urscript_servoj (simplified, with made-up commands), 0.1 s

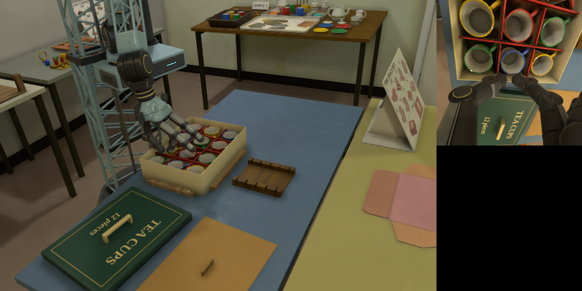R joints 17 29 -11 122 32 26 -78, 588 -218 137, 17 7 -98, 90 39 18, 8, tips 0 -16 176, 30 124 157, 0 14 178, -30 124 157. Torso joints 494. Base. Camera 1490 -772 767, -64 56 -52, 69 72 -8
servoj([0.2959, 0.5049, -0.1924, 2.1378, 0.5587, 0.4496, -1.3628])
rq_move(242)
set_thumb([0.000, -0.016, 0.176])
set_index([0.030, 0.124, 0.157])
set_middle([0.000, 0.014, 0.178])
set_ring([-0.030, 0.124, 0.157])
set_torso([0.494])
set_base([0.000, 0.000, 0.0000])

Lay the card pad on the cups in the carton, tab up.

servoj([0.2951, 0.5023, -0.1944, 2.1397, 0.5570, 0.4510, -1.3620])
rq_move(243)
set_index([0.030, 0.124, 0.158])
set_ring([-0.030, 0.124, 0.156])
set_base([0.034, 0.000, 0.0014])
